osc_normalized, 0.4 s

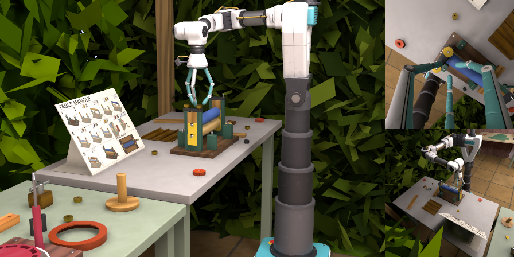R 411 19 219, 0 0 -100, 1 -100 0, 39, tips 0 -29 200, 21 12 199, -21 12 199. Base. Camera -250 2086 634, 31 -92 -24, -95 -31 -1

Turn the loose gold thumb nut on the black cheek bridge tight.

[-0.128, 0.148, 0.005, 0.000, 0.000, 0.000, 0.60, 0.000, 0.007, 0.002, 0.000, 0.000, 0.000, 0.000, 0.000, 0.000, 0.002, -0.003, 0.001]
